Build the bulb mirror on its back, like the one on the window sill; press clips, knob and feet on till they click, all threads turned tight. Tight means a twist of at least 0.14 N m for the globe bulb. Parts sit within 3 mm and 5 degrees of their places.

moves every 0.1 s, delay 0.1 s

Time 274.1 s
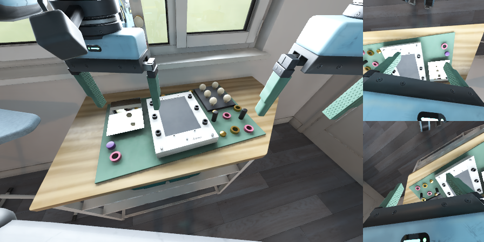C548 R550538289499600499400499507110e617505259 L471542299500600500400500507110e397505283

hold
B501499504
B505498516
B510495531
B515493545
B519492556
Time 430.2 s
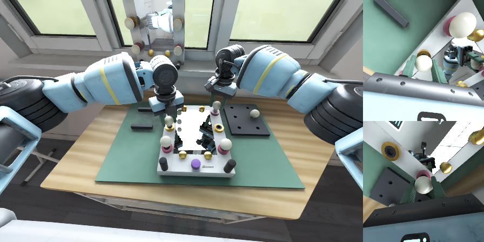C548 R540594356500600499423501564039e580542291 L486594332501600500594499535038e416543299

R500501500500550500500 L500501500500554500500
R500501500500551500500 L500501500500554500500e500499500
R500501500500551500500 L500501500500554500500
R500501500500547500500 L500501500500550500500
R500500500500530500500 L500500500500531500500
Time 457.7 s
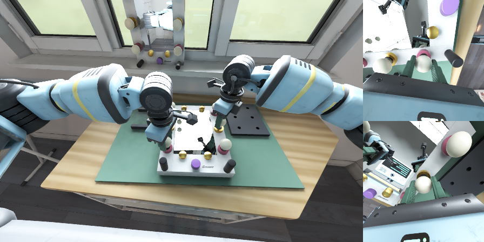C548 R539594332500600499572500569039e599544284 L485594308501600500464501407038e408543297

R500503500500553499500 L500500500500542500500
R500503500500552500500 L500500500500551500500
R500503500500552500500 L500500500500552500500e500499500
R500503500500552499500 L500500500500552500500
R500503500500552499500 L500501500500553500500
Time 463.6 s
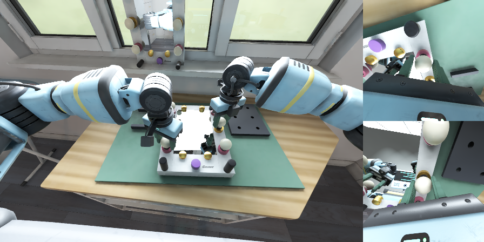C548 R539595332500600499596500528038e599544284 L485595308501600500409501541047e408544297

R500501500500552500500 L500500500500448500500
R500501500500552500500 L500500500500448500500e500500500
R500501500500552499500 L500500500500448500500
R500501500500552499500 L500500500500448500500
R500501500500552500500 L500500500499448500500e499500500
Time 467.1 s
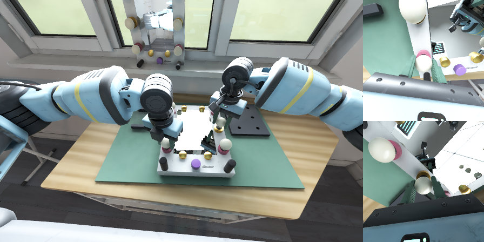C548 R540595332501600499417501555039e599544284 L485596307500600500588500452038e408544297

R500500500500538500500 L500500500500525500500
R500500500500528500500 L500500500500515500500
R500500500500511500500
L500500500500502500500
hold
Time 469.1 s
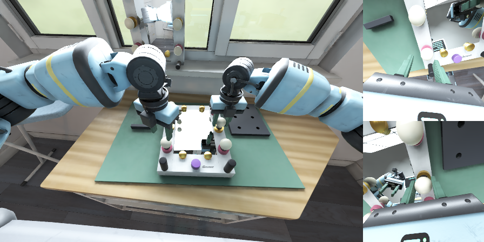C548 R539596331500600499598500480039e599545284 L482580309501600500590499456050e405535296

R500500500500552499500 L488492504500481500500
R500500500500552499500 L488494504500481500500
R500500500500552499500 L487496504500482500500
R500500500499552499500 L487497504500482500500
R500500500499552499500 L487498504499481500500e490497495
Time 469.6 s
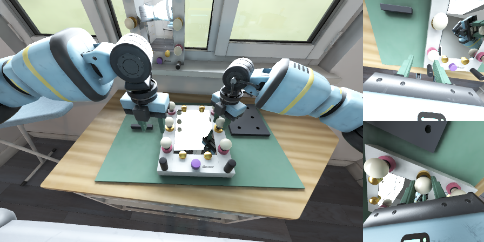C548 R539596331500600500547500412039e599545284 L476577311501600500599499487050e400534294

R500500500499548500510e498498501 L486499504499481500500e488496495
R500500500499529500508 L486499505500481500500
R500500500500506500500 L486500505500481500500
R500501499500479500500 L487501504500481501500
R500501500500458500500 L487500504500481501500
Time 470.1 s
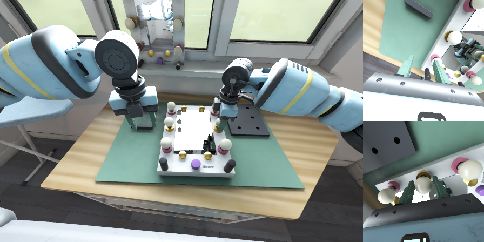C548 R539596332500600499486499401047e599545284 L468577313501600500597499523050e394533291

R500500500499449500500 L486500504500482500500
R500500500499448500500 L486501505500482500500
R500500500500448500500 L486501505500481500500
R500500500500448500500 L486501504500481500500e490497493
R500500500500448500500 L487500504500481500500
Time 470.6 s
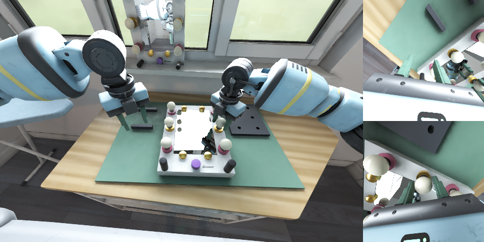C548 R539596332501600499568499427047e599546284 L461577315501600500583500556050e389533288

R500500500500448501500 L487500504500481500500
R500500500500448501500 L486501504500481500500
R500500500500448500500 L486501505500482500500
R500500500500448500500 L486501505500482500500
R500500500500448500500e499496501 L486501504500481500500
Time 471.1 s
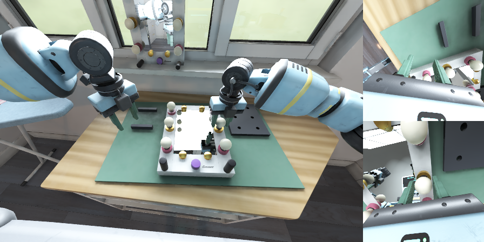C548 R539596332500600499599500515047e599546284 L453577318501600500558499581050e384533284

R500500500500449500500 L486500504500481501500
R500500500500448500500 L486500504500481501500
R500500500499448501500 L487501504500481500500e493496494
R500500500499448501500 L487502504500481500500e493496494
R500500500500448500500 L486501505500482500500
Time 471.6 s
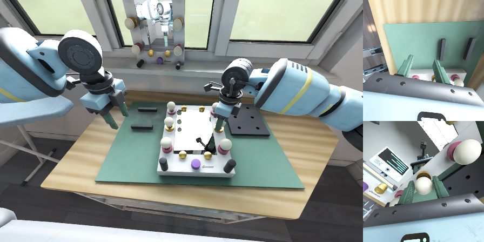C548 R539596331500600499543501590047e599545284 L446578320501600500525500597050e380533280

R500500500500448500500 L486501504500482500500
R500500500500448500500 L487502504500482500500
R500500500500448500500 L488503504500483500500
R500500500500448500500 L491503503500487500500
R500500500499452501500 L494502501500491500500
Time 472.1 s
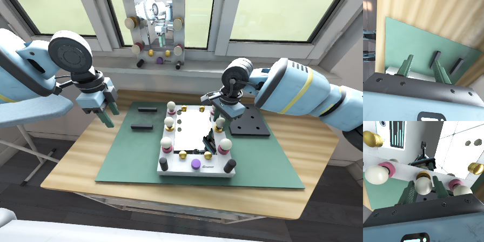C548 R539596331501600499449501586047e599544284 L439578322501600500491500600050e376533277

R500500500499470500500e500496500
R501500500500489500500 L500501500500499500500
hold
R500500500
R499500500500501500489
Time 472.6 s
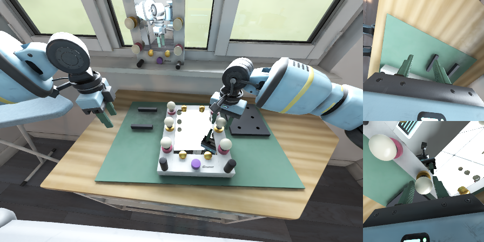C548 R540596331500600499415501553047e599543284 L437579323501600500483500599050e375534276

hold
R500500500500505500500
R500500500500523500500
R500500500500542500500
R500500500500551500500
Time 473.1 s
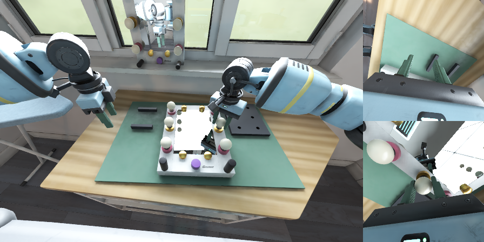C548 R539596331500600499425501566039e599544284 L437579323501600500483500599050e375534276

R500500500500552499500
R500500500500552499500
R500500500500552500500
R500500500500552500500e500498500
R500500500500552499500
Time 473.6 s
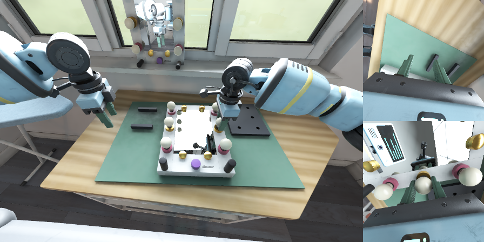C548 R539596331500600499511501599039e599545284 L437579323501600500483500599050e375534276

R500500500500552499500
R500500500501552500500
R500500500501552500500
R500500500500552499500
R500500500500552499500e500497500
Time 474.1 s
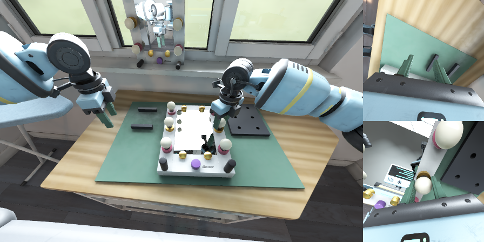C548 R539596331500600499589501546039e599545284 L437579323501600500483500599050e375534276

R500500500500552499500
R500500500500552499500
R500500500500552499500
R500500500500552499500
R500500500500552499500
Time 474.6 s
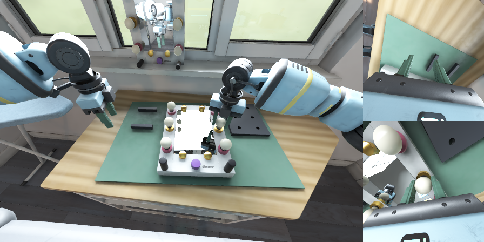C548 R539596332500600499583499444039e599545284 L437579323501600500483500599050e375534276

R500500500500552499500
R500500500500552499500
R500500500500552499500e500497500
R500500500500548500508
R500500500500529500500
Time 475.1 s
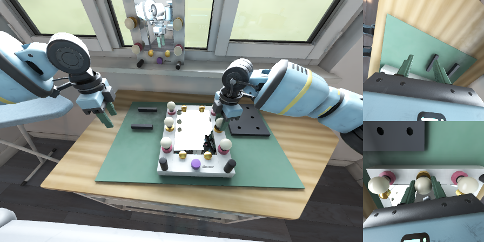C548 R540596332500600499510499400039e599546284 L437579323501600500483500599050e375534276

R500500500500506500500
R500501500499479500500
R500501500499458500500
R500500500500449500500
R500500500500448500500
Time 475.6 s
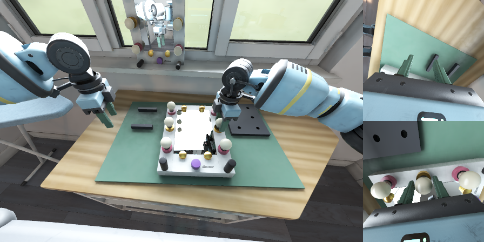C548 R539596332500600498516498401047e599546284 L437579323501600500483500599050e375534276

R500500500500448500500
R500500500500448500500
R500500500500448500500
R500500500500448501500
R500500500500448501500
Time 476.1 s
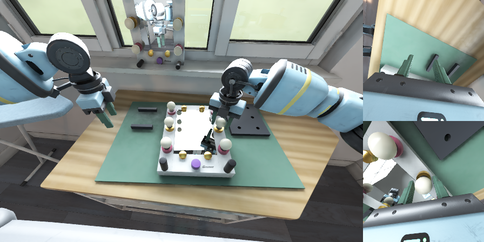C548 R539596332501600499591499458047e598546284 L437579323501600500483500599050e375534276

R500500500500448500500e500497500
R500500500500448500500
R500500500500448500500
R500500500500448500500
R500500500500448501500
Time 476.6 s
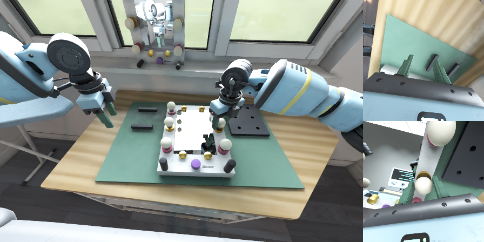C548 R539597332501600499585500552047e599545284 L437579323501600500483500599050e375534276

R500500500500448501500
R500500500500448500500
R500500500500448500500
R500500500499448500500e500496500
R500500500499448500500
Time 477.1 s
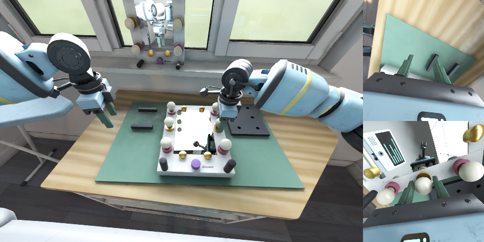C548 R539597332500600499504501600047e599545284 L437579323501600500483500599050e375534276

R500499500500448500500
R500500500500448500500
R500500500500448501500
R500500500500448501500
R500500500500448500500
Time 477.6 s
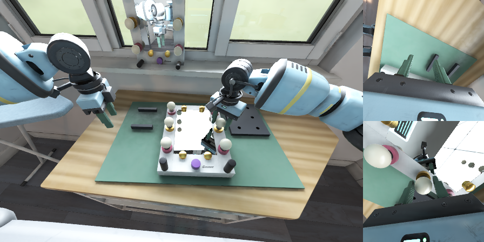C548 R540596332500600499414501551047e599545284 L437579323501600500483500599050e375534276

R500500500500448500500
R500500500500448500500
R500500500500448500500
R500500500500452500489e499496501
R500500500500471500500
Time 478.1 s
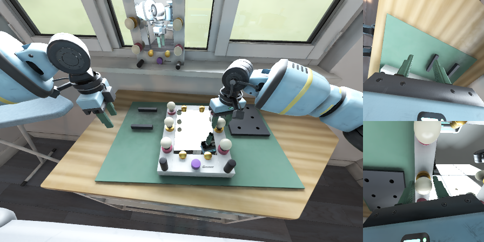C548 R539597331500600499409500458047e599544284 L437579323501600500483500599050e375534276

R500500500500495500500
R500500500500523500500
R500500500500544500500
R500500500500554500500
R500500500500556500500
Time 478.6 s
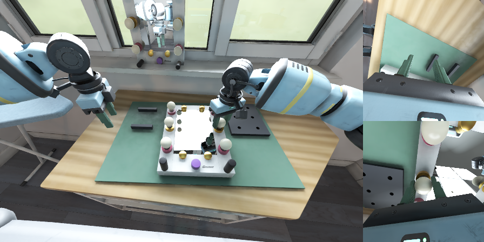C548 R539596332500600499401500484039e599544284 L437579323501600500483500599050e375534276

R500500500500555500500
R500500500500555500500e500498500
R500500500500556500500
R500500500500556500500
R500500500500555499500
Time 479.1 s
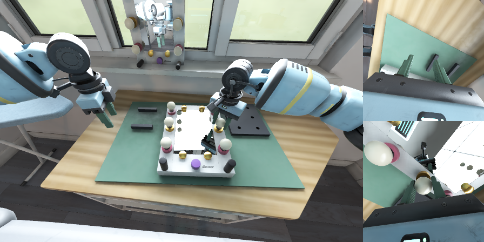C548 R539597332500600499437501578039e599545284 L437579323501600500483500599050e375534276

R500500500500555499500
R500500500500556500500
R500500500500556500500e500498500
R500500500500555500500
R500500500500555500500
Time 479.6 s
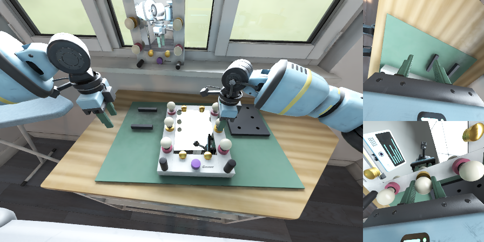C548 R539597332500600499525501597039e599545284 L437579323501600500483500599050e375534276

R500500500500556500500
R500500500500554499500
R500500500500548499500
R500500500500541500500
R500500500500533500500e499497501
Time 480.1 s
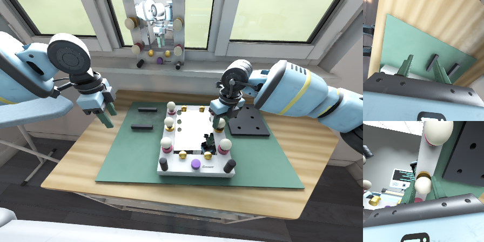C548 R539597331500600499595500532039e599546284 L437579323501600500483500599050e375534276

R500500500500525499500
R500500500500515499500
hold
hold
R500500500500501500511
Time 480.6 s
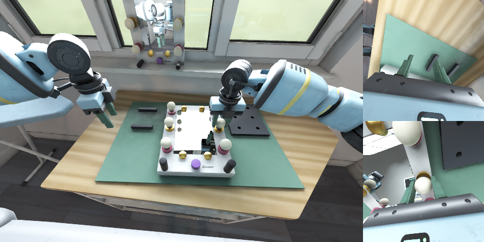C548 R539597332501600499600499496039e598545284 L437579323501600500483500599050e375534276

hold
hold
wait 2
R500499500
R500496500
R500488500
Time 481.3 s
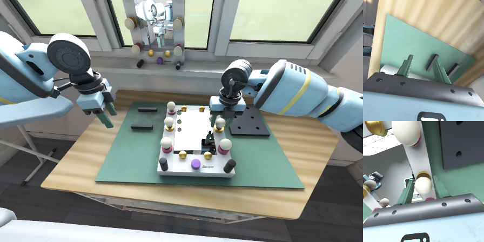C548 R540597332501600499600499495050e598545284 L437579323501600500483500599050e375534276

R500479500500499500500
R500467500500495500500
R502457500500491500500
R510455497500486500500
R522461494500483500500
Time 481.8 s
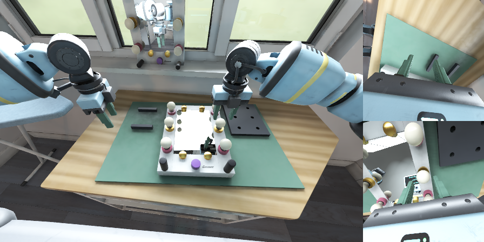C548 R540583332501600499600499502050e598538284 L437579323501600500483500599050e375534276

R535477490500482500500
R544493486500481500500
R548505485500481500500
R548511486500481500500
R545513486500482500500
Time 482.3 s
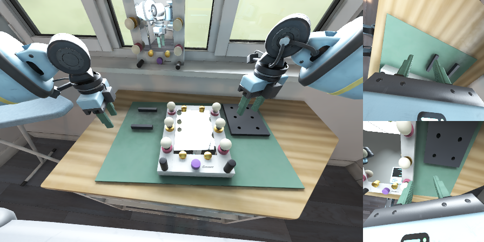C548 R559573325500600500593500536050e613536275 L437579323501600500483500599050e375534276

R542513487499483500500
R532511490499487499500
R520509494500491499500
R509505498
R502501499500499500500e501497499
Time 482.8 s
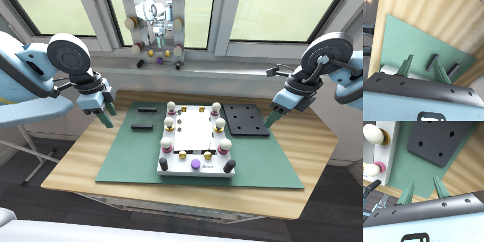C548 R578579319501600500580500560050e625540262 L437579323501600500483500599050e375534276

R500500500e500497500
Re499498501
hold
hold
hold
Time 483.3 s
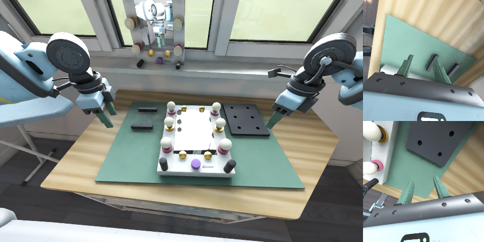C548 R579579319501600500580500560050e626539261 L437579323501600500483500599050e375534276

hold
hold
hold
hold
hold
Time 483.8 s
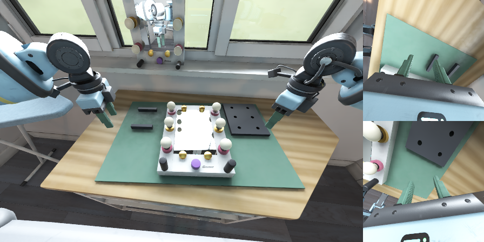C548 R579579319501600500580500560050e626539261 L437579323501600500483500599050e375534276

hold
hold
hold
hold
hold
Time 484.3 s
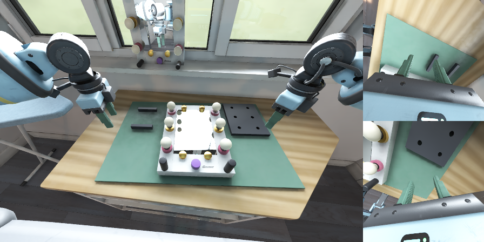C548 R579579319501600500580500560050e626539261 L437579323501600500483500599050e375534276

done
